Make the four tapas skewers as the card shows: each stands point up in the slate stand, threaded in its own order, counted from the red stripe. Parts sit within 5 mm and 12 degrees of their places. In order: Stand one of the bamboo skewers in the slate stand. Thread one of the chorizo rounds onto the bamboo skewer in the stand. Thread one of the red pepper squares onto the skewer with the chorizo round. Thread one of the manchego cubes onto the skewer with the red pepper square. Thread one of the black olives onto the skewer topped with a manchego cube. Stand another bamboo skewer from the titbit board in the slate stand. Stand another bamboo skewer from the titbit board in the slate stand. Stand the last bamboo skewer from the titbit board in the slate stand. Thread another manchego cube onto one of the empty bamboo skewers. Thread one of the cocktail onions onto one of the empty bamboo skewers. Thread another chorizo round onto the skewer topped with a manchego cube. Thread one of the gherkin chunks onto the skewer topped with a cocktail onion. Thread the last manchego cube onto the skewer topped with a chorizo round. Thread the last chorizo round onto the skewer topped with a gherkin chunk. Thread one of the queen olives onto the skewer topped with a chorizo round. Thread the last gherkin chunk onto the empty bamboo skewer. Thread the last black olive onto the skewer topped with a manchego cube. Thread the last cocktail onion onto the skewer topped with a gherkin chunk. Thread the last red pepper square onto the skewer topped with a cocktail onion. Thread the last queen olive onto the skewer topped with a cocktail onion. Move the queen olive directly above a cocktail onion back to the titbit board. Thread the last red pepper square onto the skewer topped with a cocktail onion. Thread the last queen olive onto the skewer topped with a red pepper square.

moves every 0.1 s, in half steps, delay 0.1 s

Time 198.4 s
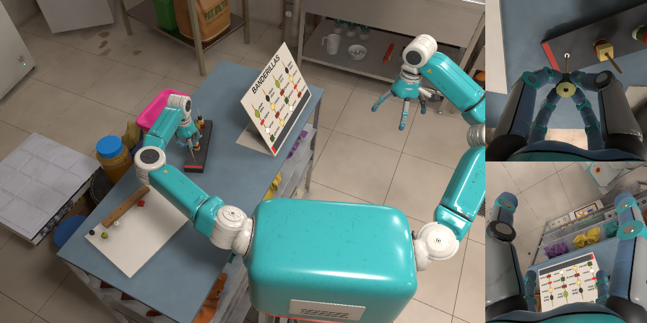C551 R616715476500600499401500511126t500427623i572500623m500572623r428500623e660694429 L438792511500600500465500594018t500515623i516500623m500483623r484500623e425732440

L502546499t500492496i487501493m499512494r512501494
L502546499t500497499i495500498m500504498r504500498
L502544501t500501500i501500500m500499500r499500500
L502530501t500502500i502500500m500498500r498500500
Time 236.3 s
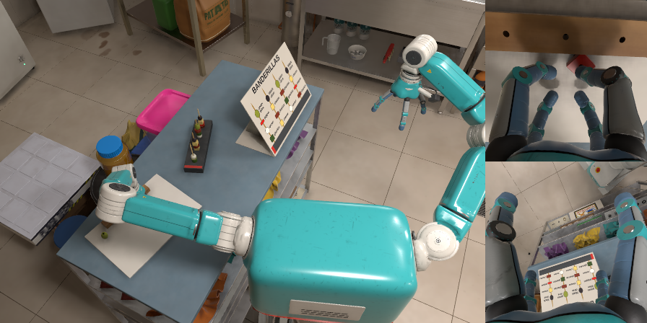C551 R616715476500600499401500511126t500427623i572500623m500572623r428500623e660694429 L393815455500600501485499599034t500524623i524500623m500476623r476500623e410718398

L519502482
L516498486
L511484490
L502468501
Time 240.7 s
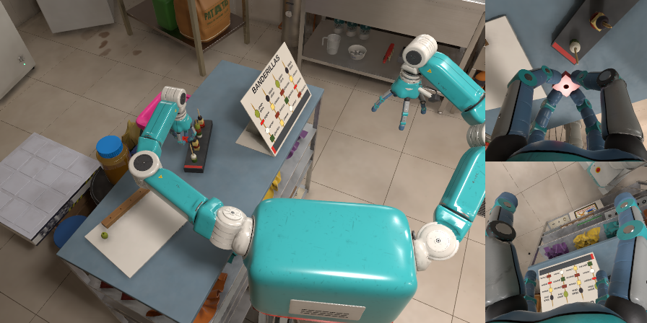C551 R616715476500600499401500511126t500427623i572500623m500572623r428500623e660694429 L437774508500600500516500599019t500517622i517500621m500484621r484500622e423731438

L512490511r511500495
L505492505
hold
hold
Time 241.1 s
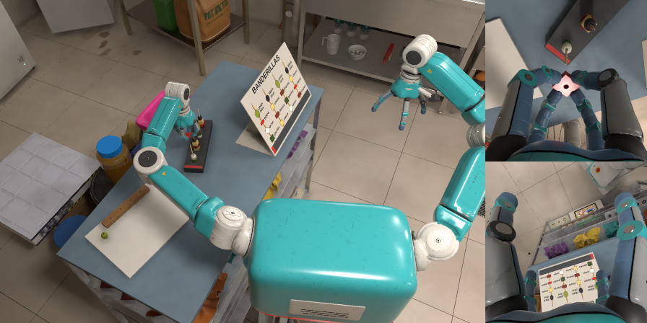C551 R616715476500600499401500511126t500427623i572500623m500572623r428500623e660694429 L439773510500600500516500599019t500517622i517500621m500484621r484500622e425731440

hold
L499512498
L496528499
L496540501
L498542499
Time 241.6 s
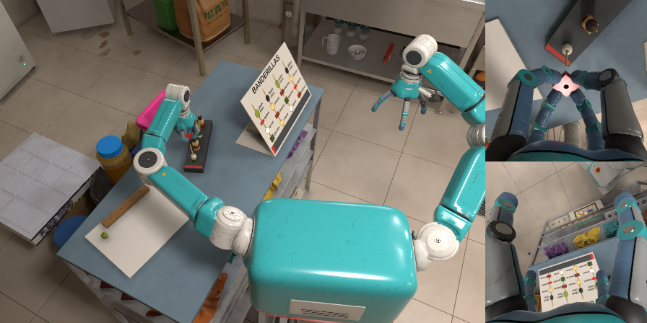C551 R616715476500600499401500511126t500427623i572500623m500572623r428500623e660694429 L438779510500600500516500599019t500517622i517500621m500484621r484500622e425733440

L501534498
L501524498
L501522498
L500524500
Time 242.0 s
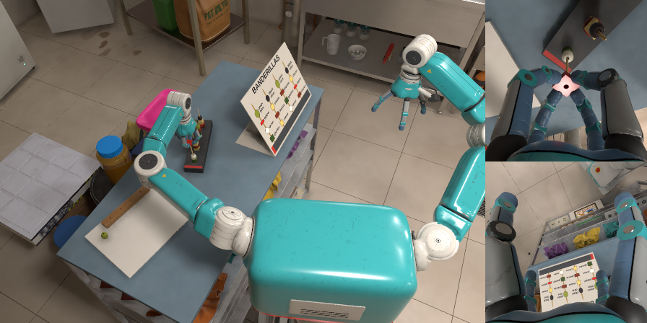C551 R616715476500600499401500511126t500427623i572500623m500572623r428500623e660694429 L438786510500600500517500599019t500517622i517500621m500484621r484500622e424736440

L500530500
L502534499
L502536499
L501538498t500493497i491500496m500510495r508500497
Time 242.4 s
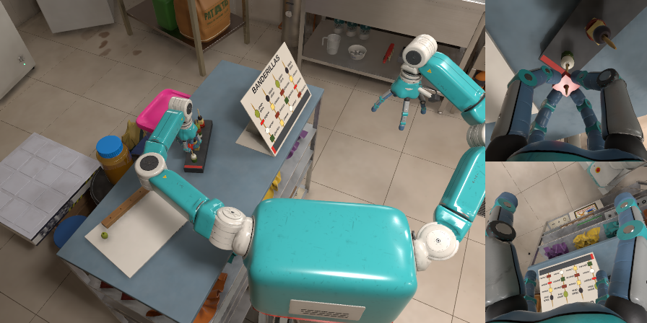C551 R616715476500600499401500511126t500427623i572500623m500572623r428500623e660694429 L439794511500600500517500599019t500517622i517500621m500484621r484500622e424739440

L500538500t500498499i497500499m500504499r503500499
L500534500t500501500i501500500m500499500r499500500
L502522501t500501500i501500500m500499500r499500500
L502510499
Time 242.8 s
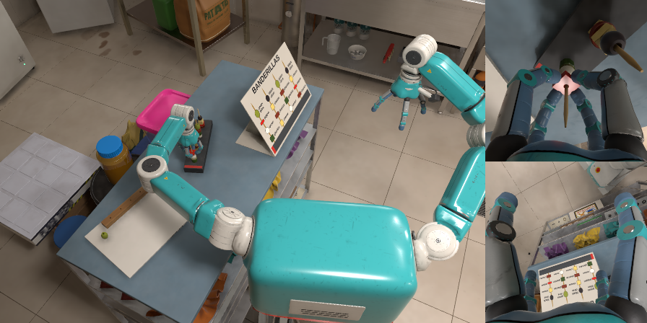C551 R616715476500600499401500511126t500427623i572500623m500572623r428500623e660694429 L439801511500600500517500599022t500518622i518500622m500483622r483500622e425743440

L501502498
hold
hold
hold
L501474498
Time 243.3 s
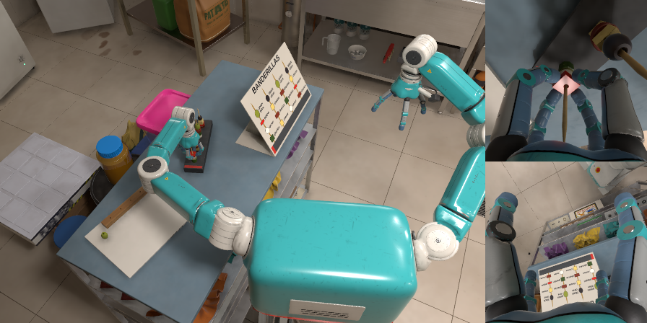C551 R616715476500600499401500511126t500427623i572500623m500572623r428500623e660694429 L439803511500600500517500599023t500519622i519500622m500482622r482500622e425743440

L499450498t500500499
L501422498i500500499
L497406495m500501499
L484408481500502500500
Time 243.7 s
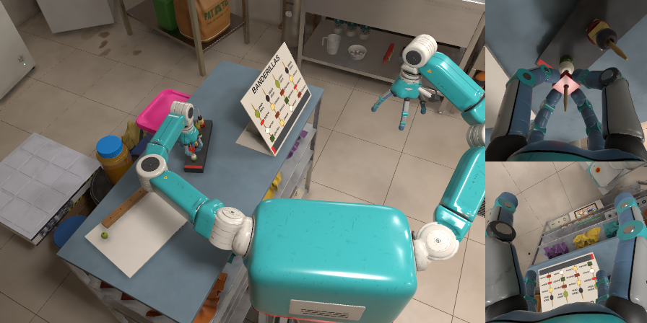C551 R616715476500600499401500511126t500427623i572500623m500572623r428500623e660694429 L439791511500600500517500599023t500519622i519500621m500482622r482500622e424737440

L468428463500504500500m500500499
L449464441500506500500
L434498427500506500500
L427512421500506500500
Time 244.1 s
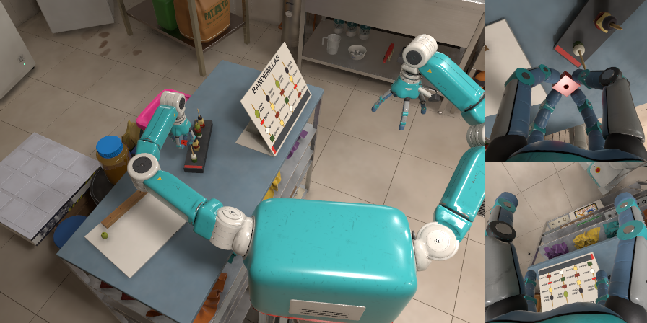C551 R616715476500600499401500511126t500427623i572500623m500572623r428500623e660694429 L431780502500600500520500598023t500519621i519500621m500482621r482500622e417731428

L428514419500506500500t500501500r499500499
L430514420500506500500
L430514420500506500500i501500501m500499501r499500500
L429514422500508500500
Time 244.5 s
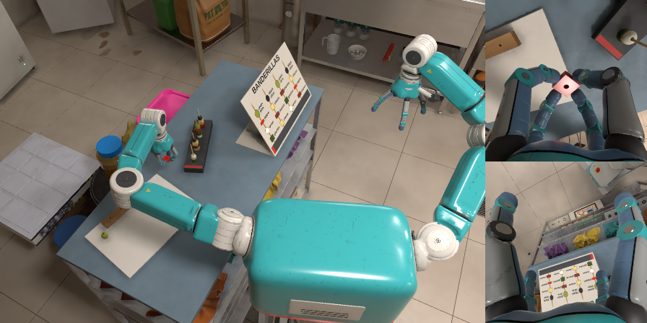C551 R616715476500600499401500511126t500427623i572500623m500572623r428500623e660694429 L413784482500600501525499597024t500520621i519500621m500482621r481500622e411723410

L429514422500508500500t500501501m500498501r498500501
L429514422500506500500t500502501i502500501m500497501r497500501
L429514422500506500500t500503501i503500501m500496501r497500501
L427514421500506500500t500502501r497500501
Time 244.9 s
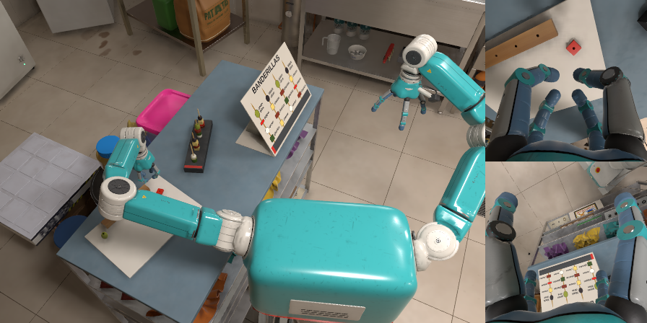C551 R616715476500600499401500511126t500427623i572500623m500572623r428500623e660694429 L398788466500600500530500595029t500522622i521500622m500479622r479500623e411713397

L427514421500506500500t500502501
L429514422500506500500r498500500
L429514422500508500500i501500501e505486472
L427514421500508500500
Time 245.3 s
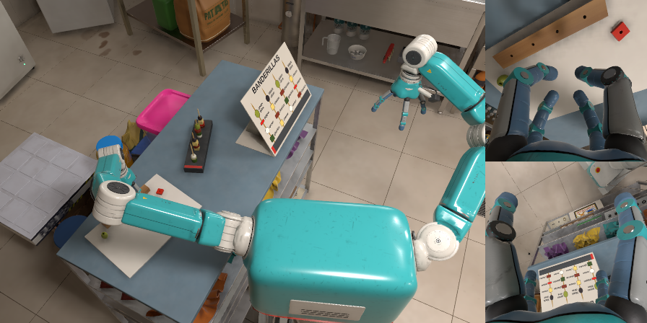C551 R616715476500600499401500511126t500427623i572500623m500572623r428500623e660694429 L385791451500600500534500594032t500523623i522500623m500478623r477500623e413707391

L429516422500506500500
L431518422499506502500m500499501
L436520428499506502500
L449526441500506500500m500499500
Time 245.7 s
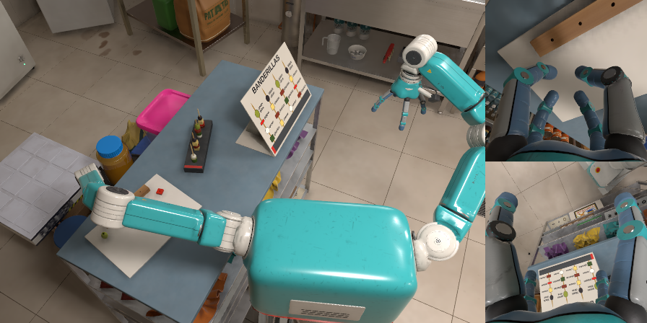C551 R616715476500600499401500511126t500427623i572500623m500572623r428500623e660694429 L370795434500600500539500592033t500523623i523500624m500477623r476500623e413707388

L462530457500506500500
L477528476
L490520489
L497510495
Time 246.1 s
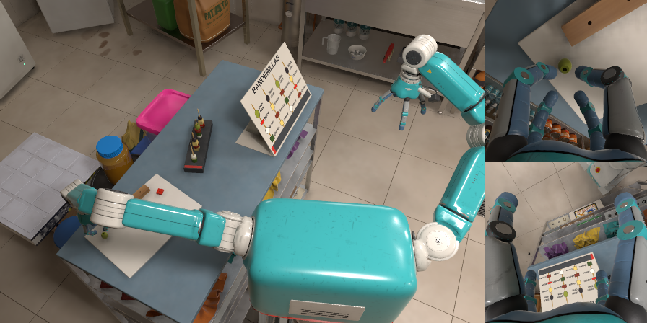C551 R616715476500600499401500511126t500427623i572500623m500572623r428500623e660694429 L363802426500600500542500591034t500523623i523500624m500476623r476500623e412710390

hold
hold
hold
L502518499
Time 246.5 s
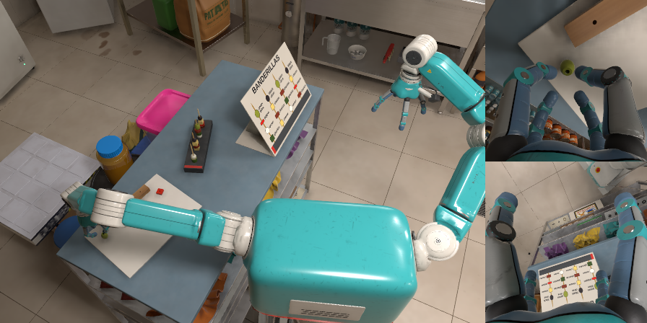C551 R616715476500600499401500511126t500427623i572500623m500572623r428500623e660694429 L362803426500600500542500591034t500523623i523500624m500476623r476500623e412711390

L505538497
L505548497
L502544499t500495500i495500500m500504500r504500500
L500532500i494500500r505500500
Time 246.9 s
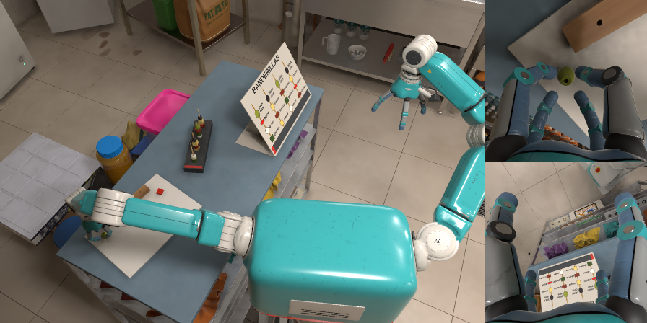C551 R616715476500600499401500511126t500427623i572500623m500572623r428500623e660694429 L363812426500600500542500591032t500522623i523500624m500477623r477500623e410715393

L501520498t500495500i494500500m500504500
L501508498t500495500i494500499m500505500r505500500
Lt500495500i494500499m500505500r505500500
Lt500495500i494500500m500505500r505500500
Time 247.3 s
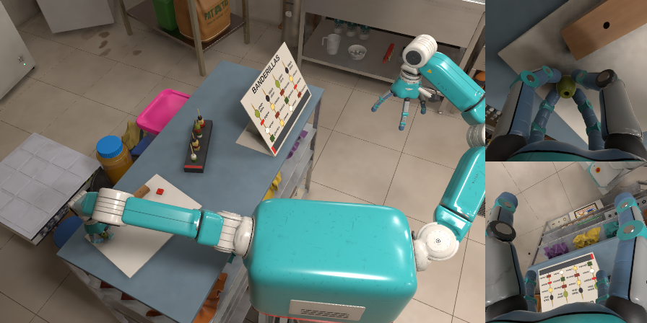C551 R616715476500600499401500511126t500427623i572500623m500572623r428500623e660694429 L363815426500600500542500591022t500516624i517500624m500482623r482500624e410717394

Lt500498499i497500499m500503499r503500499
L500494500t500493496i490500495m500509496r509500495
L500476500t500489494i484500491m500515492r516500492
L503452503t500488493i483500490m500516491r517500491
L516432517500496500500t500489494
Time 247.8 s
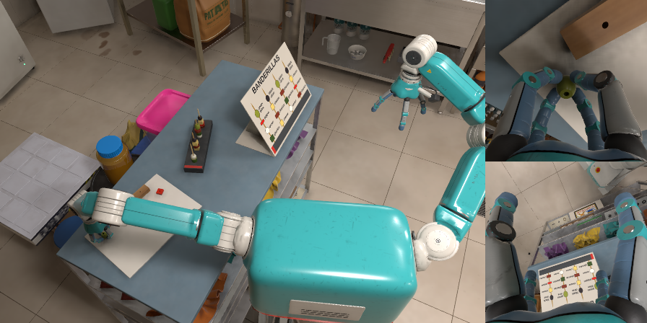C551 R616715476500600499401500511126t500427623i572500623m500572623r428500623e660694429 L363811426500600500542500591018t500515623i515500623m500483623r483500623e411714392

L535426534500494500500
L552440555500492500500
L564458570501490498500
L571470576501490498500
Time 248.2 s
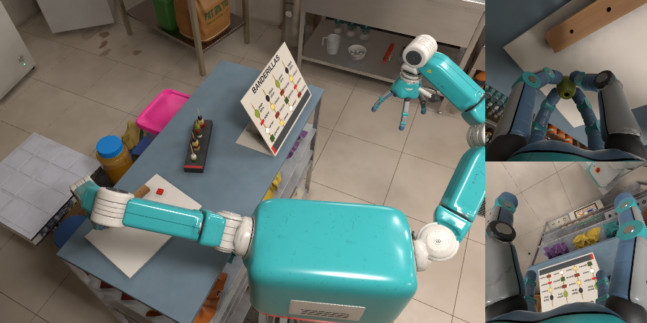C551 R616715476500600499401500511126t500427623i572500623m500572623r428500623e660694429 L372799435500600500537500593018t500515623i515500623m500483622r483500623e413708389

L571472576500490500500
L573472577500488500500
L571470576501488498500
L571472576501490498500
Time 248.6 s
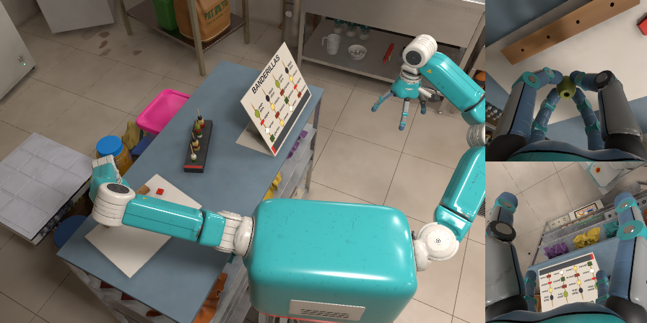C551 R616715476500600499401500511126t500427623i572500623m500572623r428500623e660694429 L387794452500600500529500596018t500515623i515500623m500483622r483500623e413709393

L571472576500490500500
L573472577500490500500
L573470577501490498500
L571472576499488498500
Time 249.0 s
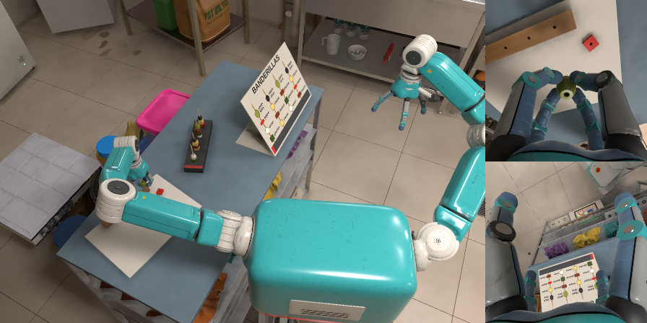C551 R616715476500600499401500511126t500427623i572500623m500572623r428500623e660694429 L403788469500600500522500597018t500515623i515500623m500483622r483500623e411717401

L571472576498488499500
L571472576500490500500e509540570
L571470576500490500500
L571470576500490500500
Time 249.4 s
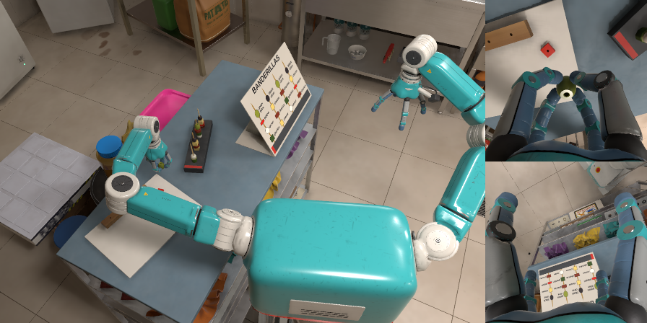C551 R616715476500600499401500511126t500427623i572500623m500572623r428500623e660694429 L418783486500600500514500599018t500515623i515500623m500483622r483500623e412726417

L572472574500490500500
L564474570502490501500
L558476563502492501500
L548480547500494500500
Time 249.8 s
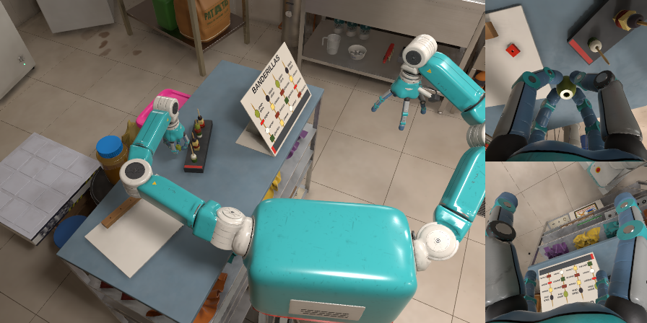C551 R616715476500600499401500511126t500427623i572500623m500572623r428500623e660694429 L433778502500600500506500600018t500515623i515500623m500483622r483500623e420731433

L535484534500496500500
L521488522
L513492514
L507494506
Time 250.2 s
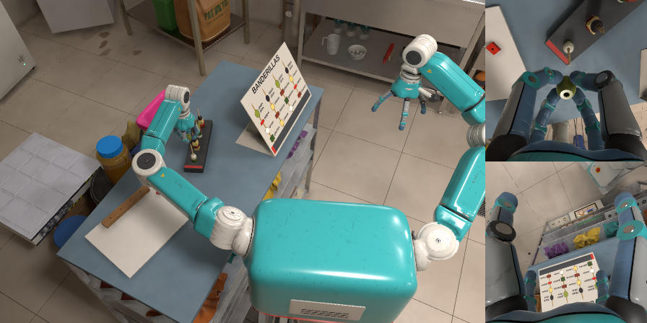C551 R616715476500600499401500511126t500427623i572500623m500572623r428500623e660694429 L440775510500600500504500600018t500515623i515500623m500483622r483500623e425732440

hold
hold
L494506498
L489518501
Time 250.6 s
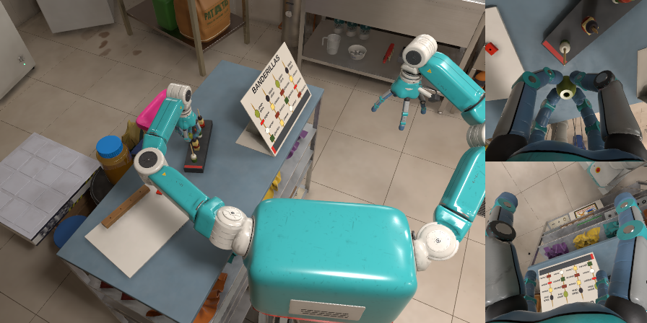C551 R616715476500600499401500511126t500427623i572500623m500572623r428500623e660694429 L440775510500600500504500600018t500515623i515500623m500483622r483500623e425733440

L491526502
L496526499
L499522498
L501520498
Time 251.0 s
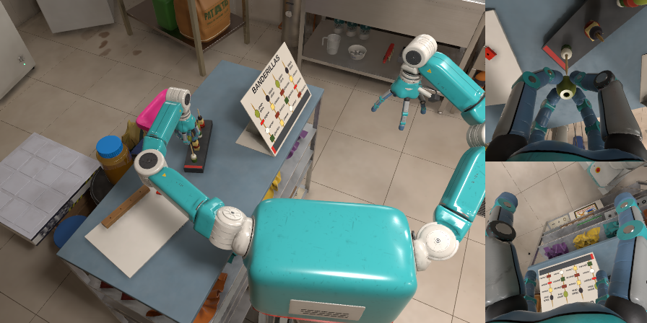C551 R616715476500600499401500511126t500427623i572500623m500572623r428500623e660694429 L438782511500600500504500600018t500515623i515500623m500483622r483500623e425735440

L501522498
L501524498
L501534498
L502542501t500492496i488500494m499511495r513500494
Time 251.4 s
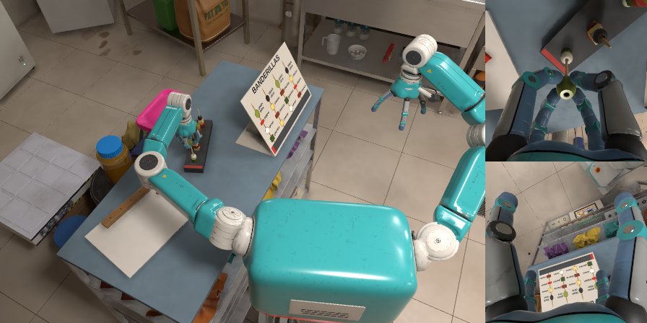C551 R616715476500600499401500511126t500427623i572500623m500572623r428500623e660694429 L438788511500600500504500600018t500515623i515500623m500483622r483500623e424737440

L500546500t500497499i496500498m500504498r505500498
L500544500500498500500t500501500i501500500m500499500r499500500
L501530498t500502500i502500500m500498500r498500500
L501514498t500503500i503500500m500497500r497500500
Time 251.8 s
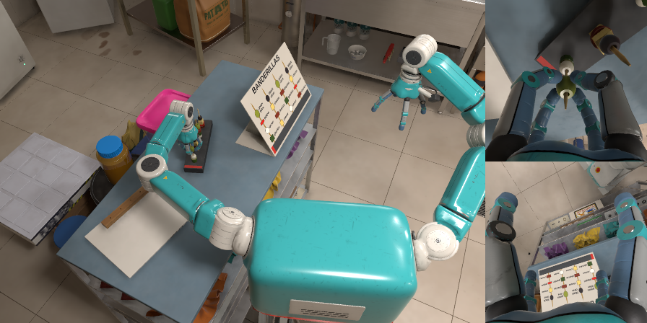C551 R616715476500600499401500511126t500427623i572500623m500572623r428500623e660694429 L439798511500600500503500600021t500516623i517500623m500482623r482500623e425742440

Lt500503500m500497500r497500500
Li502500500
Lt500502500i503500500m500499500r499500500
hold
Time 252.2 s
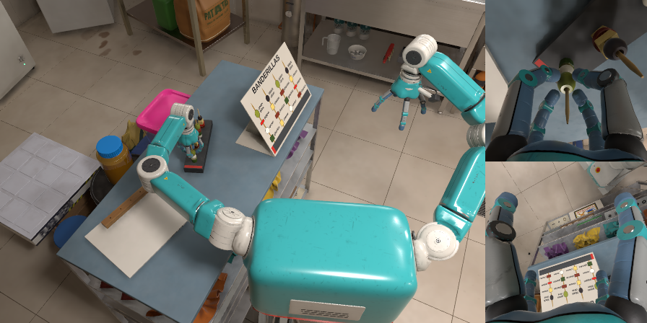C551 R616715476500600499401500511126t500427623i572500623m500572623r428500623e660694429 L439799511500600500503500600028t500520623i519500623m500479623r479500623e425742440

L501496498t500501500
L501500498t500501500
L501504498
L501506498
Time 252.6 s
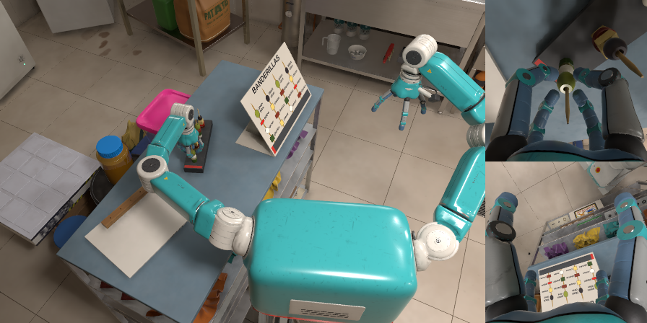C551 R616715476500600499401500511126t500427623i572500623m500572623r428500623e660694429 L439799511500600500503500600029t500521623i521500623m500479623r479500623e425742440

L499504498
hold
hold
Lt500495500i496500500m500503500r505500500
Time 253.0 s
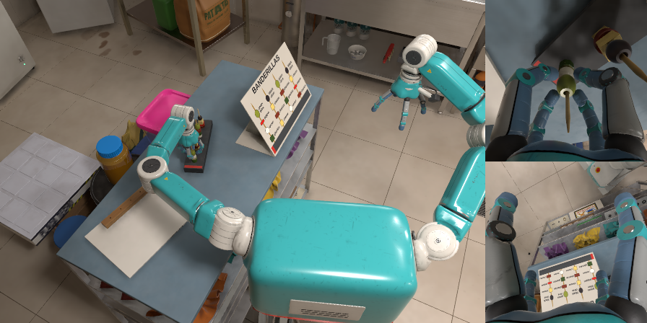C551 R616715476500600499401500511126t500427623i572500623m500572623r428500623e660694429 L439801511500600500503500600029t500521623i521500623m500479623r479500623e425743440

Li495500500m500504500
Lt500495500i495500500m500504500r506500500
Lt500495500i494500500m500504500r506500500
Lt500499499i499500499m500501500r502500499
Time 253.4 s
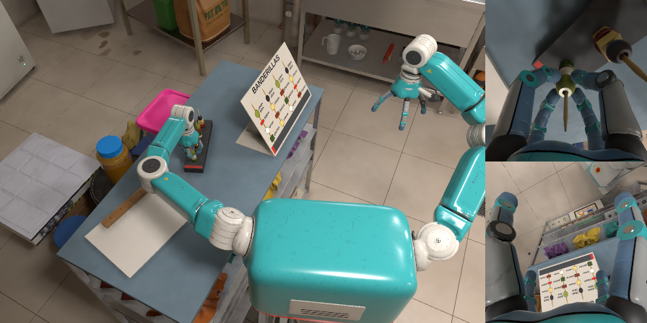C551 R616715476500600499401500511126t500427623i572500623m500572623r428500623e660694429 L439801511500600500503500600021t500516624i517500624m500482623r483500624e425743440

Lt500495497i492500496m500507497r508500496
Lt500491495i486500492m500513493r514500492
Lt500488494i483500491m500517491r518500490
Lm500516492r517500491
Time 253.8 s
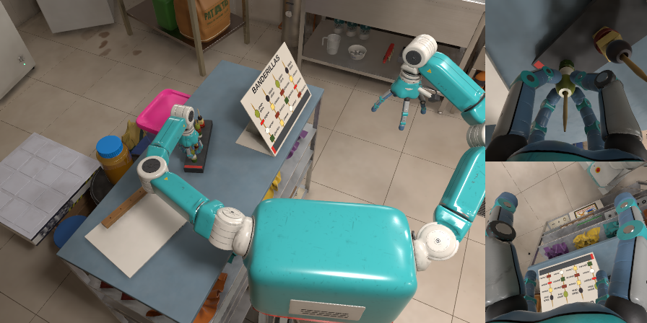C551 R616715476500600499401500511126t500427623i572500623m500572623r428500623e660694429 L439801511500600500503500600019t500515623i516500623m500483622r484500623e425743440

L501494498
L501488498
L501478498
L501462498
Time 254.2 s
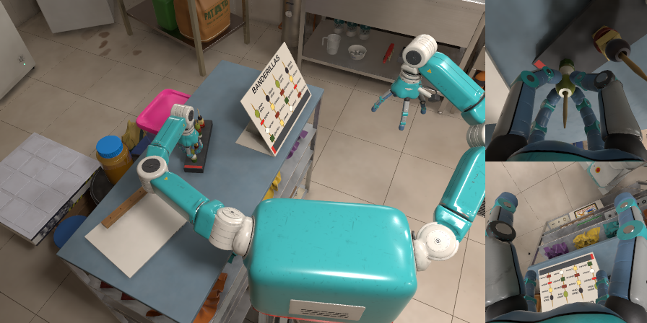C551 R616715476500600499401500511126t500427623i572500623m500572623r428500623e660694429 L439799511500600500503500600018t500515623i516500623m500483622r484500623e424742440

L501450498
L501446498
L499444498
L498444499
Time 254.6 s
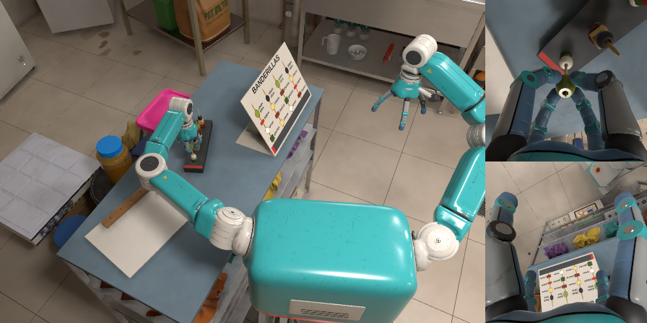C551 R616715476500600499401500511126t500427623i572500623m500572623r428500623e660694429 L439788511500600500503500600018t500515623i516500623m500483622r484500623e424738440

L499448498
L501458498
L501468498
L501482498
